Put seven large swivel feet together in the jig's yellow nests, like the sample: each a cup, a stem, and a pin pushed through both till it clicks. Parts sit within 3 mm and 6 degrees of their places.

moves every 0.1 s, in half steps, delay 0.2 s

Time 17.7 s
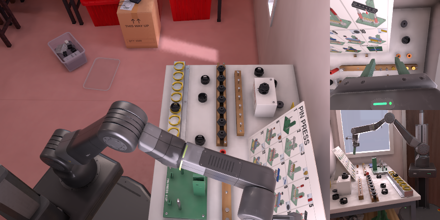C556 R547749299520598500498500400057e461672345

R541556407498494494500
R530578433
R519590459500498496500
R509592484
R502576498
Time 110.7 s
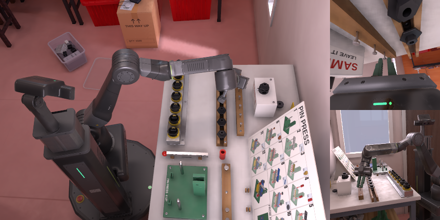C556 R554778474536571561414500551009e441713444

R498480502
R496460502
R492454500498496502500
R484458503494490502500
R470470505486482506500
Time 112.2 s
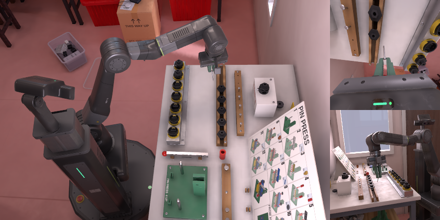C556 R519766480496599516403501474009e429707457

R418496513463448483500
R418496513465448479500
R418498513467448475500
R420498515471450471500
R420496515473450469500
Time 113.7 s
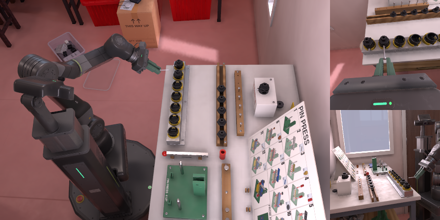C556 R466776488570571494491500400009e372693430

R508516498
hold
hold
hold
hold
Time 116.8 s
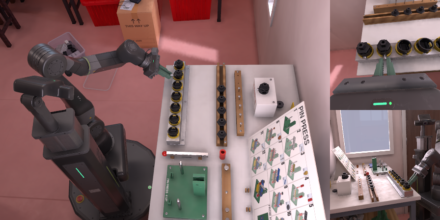C556 R477780487570571494491500400009e378693439

R500500498500500500500
R496498500
R488498500
R480500503
R480500503
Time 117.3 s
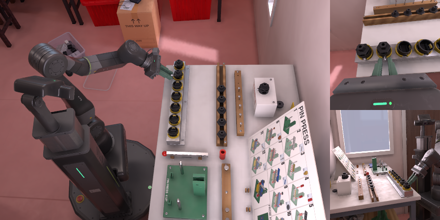C556 R477780487570571494491500400016e378693439

R488498502
hold
hold
R500500500500500500484
hold
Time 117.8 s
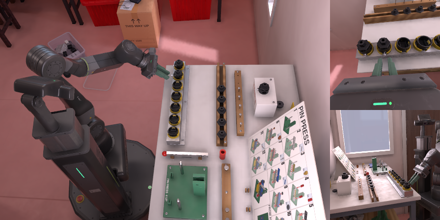C556 R475780487571571494491500400016e376693437

hold
hold
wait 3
R506500500
R514500498
R518500497
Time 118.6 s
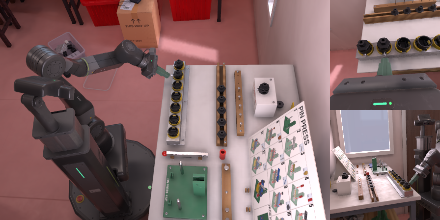C556 R475780487571571494491500400000e377693438

R516498497
R516500499
R514500500
hold
R510500498
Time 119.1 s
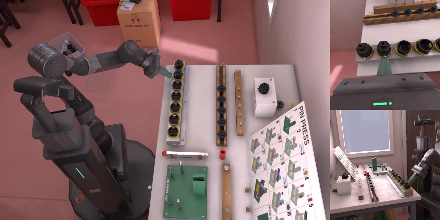C556 R478780487570571494491500400000e378693439

hold
R510500500
hold
R506500500
R502502500500500498515
R502502500
hold
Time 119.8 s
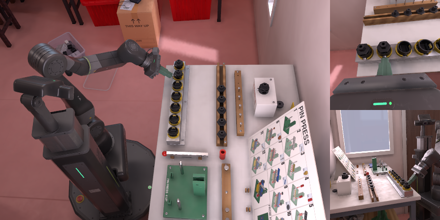C556 R478780487570571494491500400000e378693439

hold
hold
hold
hold
hold
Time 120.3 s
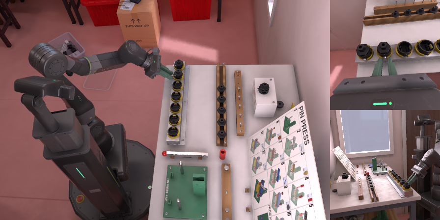C556 R478780487571571494491500400015e378693439

R500498500500500500485
hold
hold
hold
hold
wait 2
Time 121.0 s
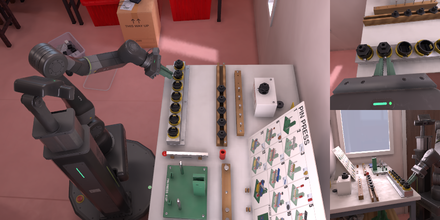C556 R478780487571571494491500400009e378693439

R496500500
R494500500
hold
hold
R496500500500500500510
R496500500500500500507
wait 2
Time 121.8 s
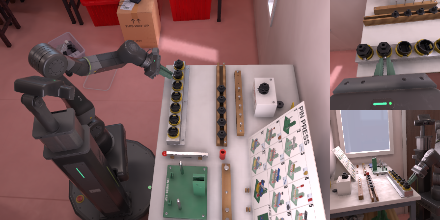C556 R478780487571570494491500400009e378693439

hold
hold
R492494500
R480484501
R478462503
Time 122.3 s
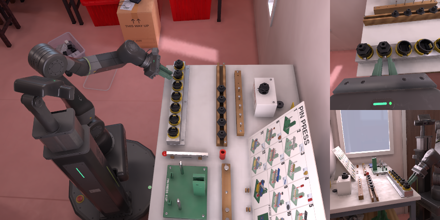C556 R477780487571570494491500400016e377693438

R488438500500500502500
R510432496500500506515
R536446487500500514500
R563470478503502524500
R587494469503502534500
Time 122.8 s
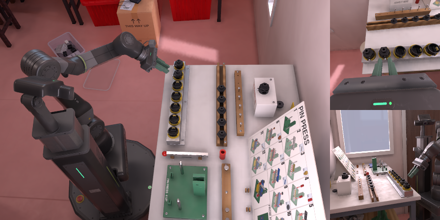C556 R478766486567574494491500400016e373693434

R601512462503500538500
R607518460503500540500
R605520460503500540500
R605520462503500540500
R603520462503500540500
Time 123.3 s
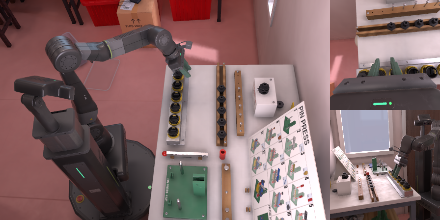C556 R504769476537593497491500400031e397695450

R601522462503500538500
R589522465503500534500
R571522472503500528500
R547520480503500518500
R524522491500500508500
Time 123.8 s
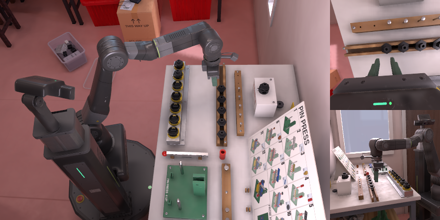C556 R530775467504600500491500400031e435710457

R506516498
hold
hold
hold
hold
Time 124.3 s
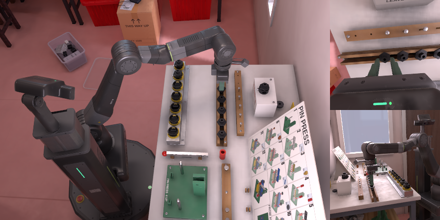C556 R533778466500600500491500400031e440714457

R500510502
R498518502
R498516500
R498506500500500500469
hold
hold
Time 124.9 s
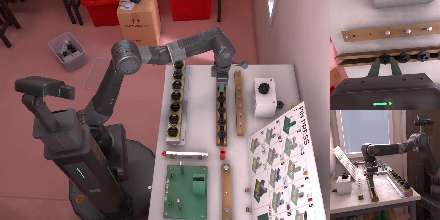C556 R533782466500600500491500400031e441714457

hold
hold
hold
R498496500
R498478500
R496460500500502500500
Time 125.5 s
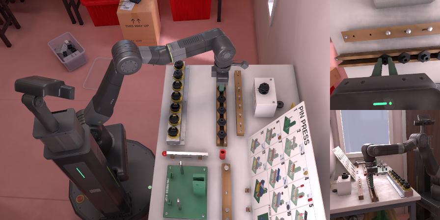C556 R533781466500600500491500400017e441714457

R488454500500510500500
R478458503500520500500
R460466505500536500500
R442474508500550500500
R430476508500562500500
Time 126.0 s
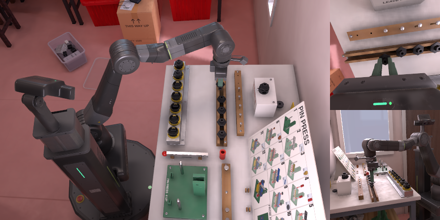C556 R530772467500600500480500402017e436711457

R424480509500568500500
R422482509500572502500
R420480509500572502500
R422480509500572500500
R420482509500572500500
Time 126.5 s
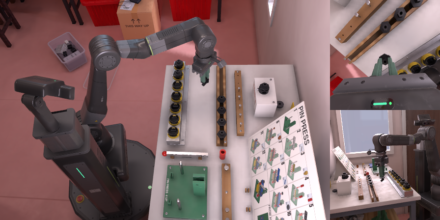C556 R509766469500600500423500436017e417701454

R420482509500572500500
R424484509500570500500
R434496508500562500500
R446510506500550502500
R466520503500530502500
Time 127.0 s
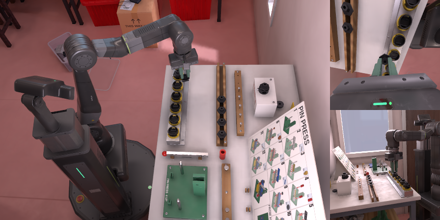C556 R489763471501600500400501495017e399695449

R484524503500512500500
R494516502
hold
R498498500502500500500
hold
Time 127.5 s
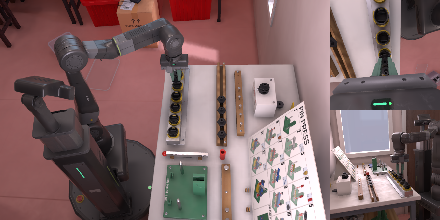C556 R484767471500600499400500509017e396695448

hold
hold
R498500500
hold
R496500500
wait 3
